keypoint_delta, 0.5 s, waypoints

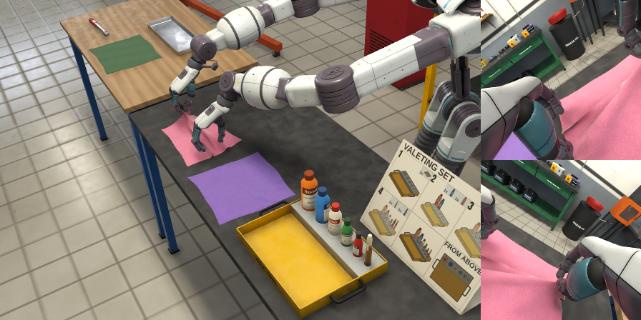R -327 1195 1835, 0 100 -1, -89 -1 -45, 0, tips 24 63 149, 30 83 153, 6 57 153. L -226 1229 1644, 1 100 0, 89 -1 45, 56, tips 21 -20 153, 30 -96 154, 6 -96 154. Base. Camera 1288, -6 63 78, 100 9 0

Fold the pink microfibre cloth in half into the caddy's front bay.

R500500500t499501500m500499499 L499510502505499502497500498t500501500i500500500m500499501 B500500500
